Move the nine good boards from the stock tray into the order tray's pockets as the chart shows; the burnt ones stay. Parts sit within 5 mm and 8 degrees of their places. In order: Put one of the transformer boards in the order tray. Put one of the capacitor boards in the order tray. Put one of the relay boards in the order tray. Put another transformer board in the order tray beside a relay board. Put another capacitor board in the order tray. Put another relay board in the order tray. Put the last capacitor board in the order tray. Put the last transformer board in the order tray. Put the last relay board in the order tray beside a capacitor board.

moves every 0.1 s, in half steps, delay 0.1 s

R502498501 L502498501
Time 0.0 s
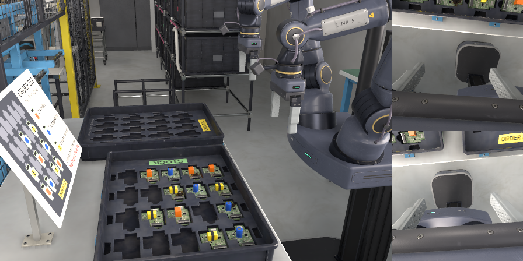C523 R542582557500600500483500598110e593511616 L557593474500600500483500598110e632512471

B504502500
B513507500
B524513500
B535519499
R497502497 L497502497 B545523499
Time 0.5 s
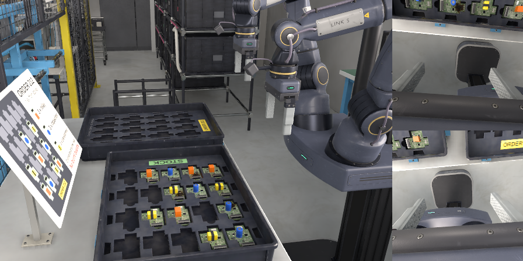C523 R536581553500600500483500599110e589511612 L551593469500600500483500598110e627512467

B550526499
B553528499
B553528499
B548525499
B542522499
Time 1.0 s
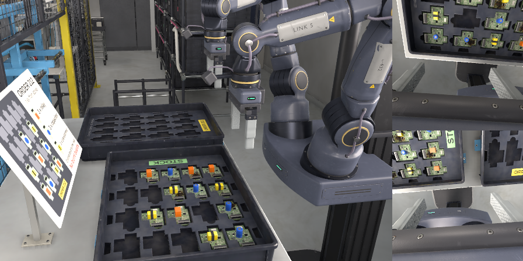C523 R511582533500600500483500599110e564512594 L525593450500600500483500599110e603512449

B532517500
B521511500
B508504500
hold
hold
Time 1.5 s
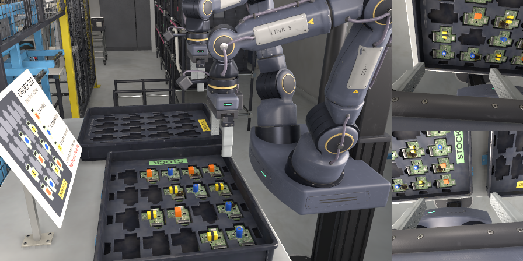C523 R500582525500600500483500599110e552511584 L514593442500600500483500599110e590512438

hold
hold
R504508493500500500460 L507500488500498500500
R512518484500500500460 L515498473500494500500
R519536467500500500460 L526498448500488500500
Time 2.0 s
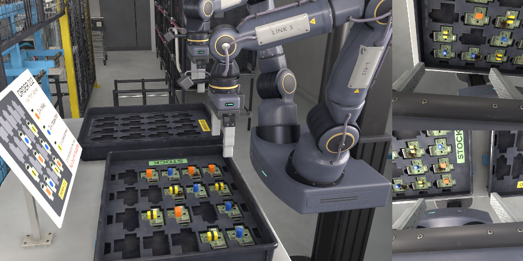C523 R500583524500600500483500599110e551512583 L515593440500600500482500598110e590512438

R523552453 L538498428500484500500
R526566442500500500460 L553500413500482500500
R529572437500500500460 L562498410500482500500
R529576437498500501460 L570498414498480501500
R529578437 L575498418498478501500
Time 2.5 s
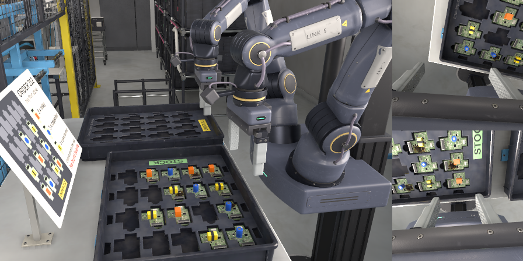C523 R507600509501600501483499599053e544512574 L528593418500600501467499594110e598513440

R529578439 L582498427500478500500
R527580439 L590498431499480498500
R526582442 L596498439498480499500
R525582446 L595498448498480501500
R522580456 L594498459500480500500
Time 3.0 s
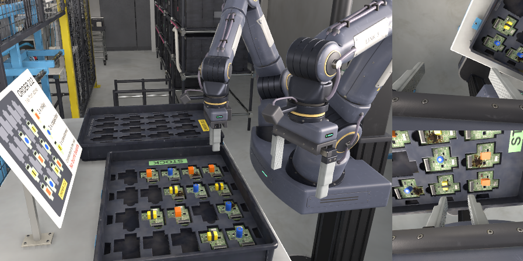C523 R514622492501600500484500599034e534517555 L551593399500600500449500586110e609513445

R517572466 L586498467499482498500
R509552481 L563498481499488498500
R504532493500498500500 L541498491499494498500
R502514501 L518498499
R501502502 L506498500500498500500
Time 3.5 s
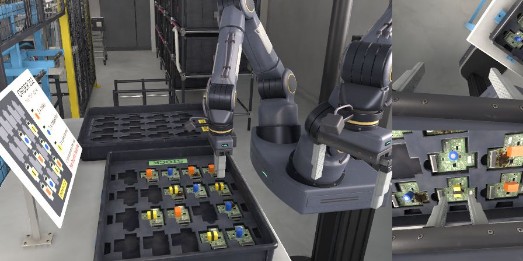C523 R517638485501600501483500599034e529524540 L568593392500600500439500579110e615513451

hold
hold
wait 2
L502498506
R501498504
hold
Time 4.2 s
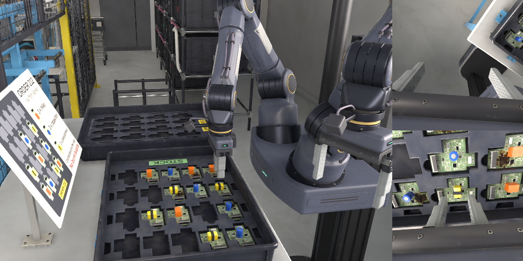C523 R517637485501600500483500598034e529524540 L569593392500600501438500579110e615513451

hold
hold
R504516501
R504534501
R505540503
R503536503
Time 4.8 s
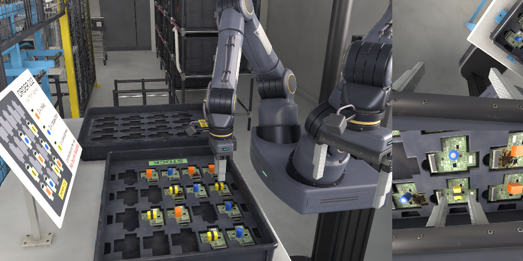C523 R517641485501600500483500598034e528525537 L569593392500600501438500579110e615513451

R501528504
R501520502
hold
hold
R502498501498502501478
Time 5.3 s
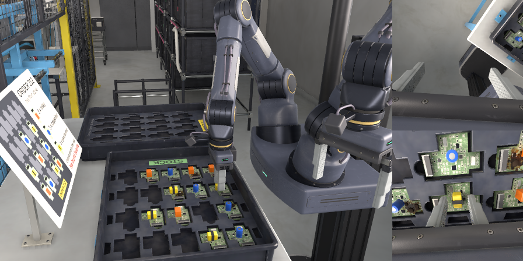C523 R517648485501600500483500598034e526528533 L569593392500600501438500579110e615513451

hold
hold
hold
hold
hold
R501500502501500502492
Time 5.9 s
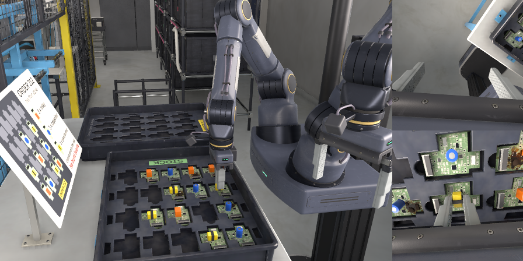C523 R517648485501600500484500599018e526528533 L569593392500600501438500579110e615513451

hold
hold
R501486502
R499468504
R497442509500508500500
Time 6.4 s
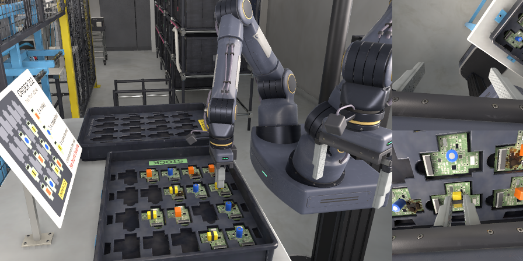C523 R517646485500600500484500599018e527528534 L569593392500600501438500579110e615513451

R491424519499516498500
R476426545500522500500
R459444571500526500500
R447468587500528500500
R443488595502528499500e495490566
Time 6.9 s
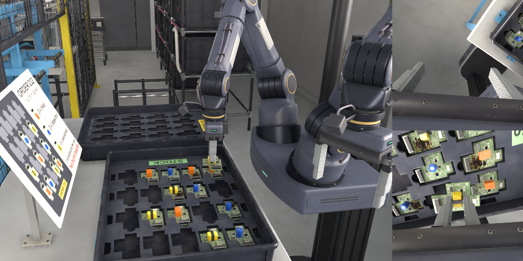C523 R512630495500600499499501600018e532519549 L569593392500600501438500579110e615513451

R445498594502526499500
R443500595500526500500
R445498594500528500500
R445498594501528502500
R442500597501528502500
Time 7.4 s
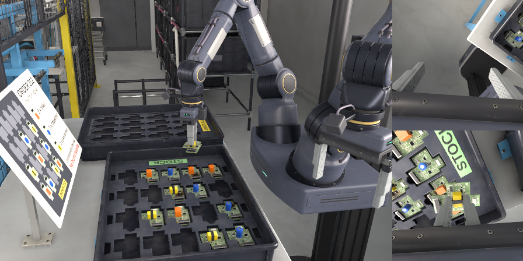C523 R495629523501600500528500596018e531517566 L569593392500600501438500579110e615513451

R442500597500528500500
R443498595500526500500
R443498595501526502500
R444500597502528499500
R443500595502528499500
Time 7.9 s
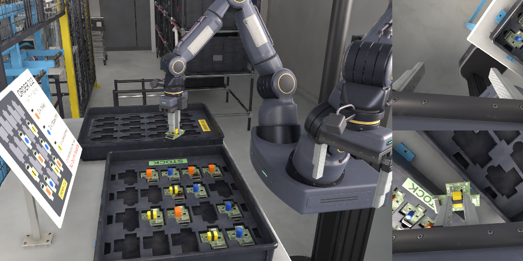C523 R479629549500600499552500585018e531518577 L569593392500600501438500579110e615513451

R443498595501528502500
R444498597501528502500
R445500594500526500500
R442500597500528500500
R443500595501528502500
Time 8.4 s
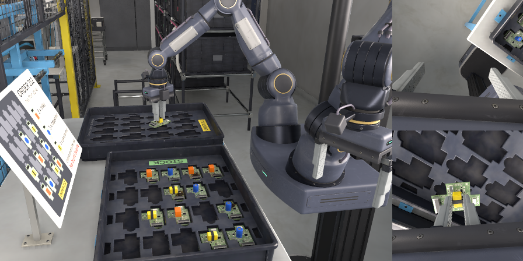C523 R463629576501600500573500569018e525523583 L569593392500600501438500579110e615513451

R445498592501526502500
R443498595500528500500
R445498594500528500500
R445500592501526502500
R443500595501526502500
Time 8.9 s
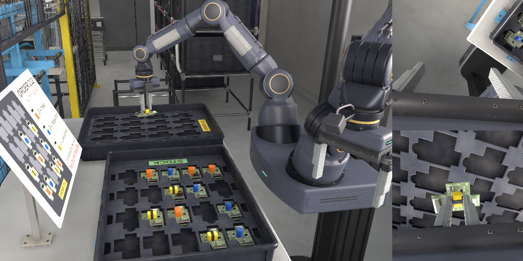C523 R448629599501600499587500549018e516532589 L568593392500600501438500579110e615513451

R445502594502528501500
R445508592502528501500
R450520582500526500500
R457530572500522500500
R474532546501516502500
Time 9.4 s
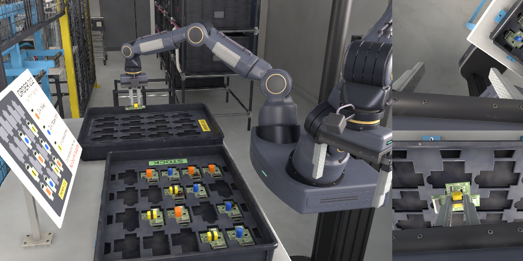C523 R432633626501600499597499523018e503552597 L568593392500600501438500579110e615513451

R489526518501510502500
R497512505
hold
R502498499501500502500
hold
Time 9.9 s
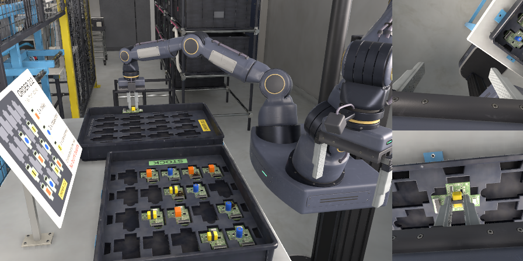C523 R430638631501600500599499517018e499562600 L569593392500600500438500579110e615513451

hold
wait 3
R503498497
hold
hold
hold
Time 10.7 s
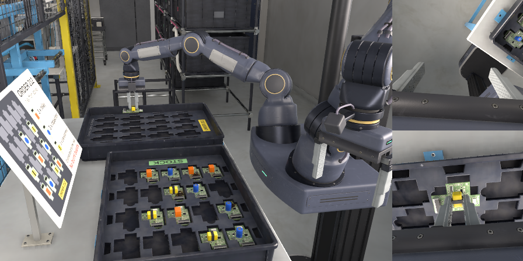C523 R430638630500600500599500517018e499561599 L569593392500600500438500579110e615513451

R502516501
R503534503500502500500
R502540501
R502534501
R502528499
